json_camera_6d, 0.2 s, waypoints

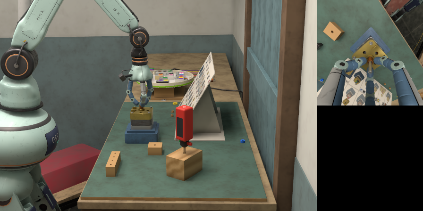R -66 -13 1866, 3 96 29, -23 -28 93, 21, tips 0 -18 146, 16 9 146, -15 9 146. Base. Camera 693, -2 -96 -29
{"arm": {"position": [-0.066, -0.013, 1.866], "rotation": [-0.972, 0.092, -0.215, -0.232, -0.279, 0.932], "gripper": 0.021, "thumb": [0.000, -0.018, 0.146], "index": [0.016, 0.009, 0.146], "middle": [-0.015, 0.009, 0.146]}, "base": [0.000, 0.000, 0.000]}

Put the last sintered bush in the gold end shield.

{"arm": {"position": [-0.067, -0.018, 1.863], "rotation": [-0.972, 0.093, -0.215, -0.233, -0.279, 0.932], "gripper": 0.021, "thumb": [0.000, -0.019, 0.146], "index": [0.016, 0.009, 0.146], "middle": [-0.016, 0.010, 0.146]}, "base": [0.000, 0.000, 0.000]}
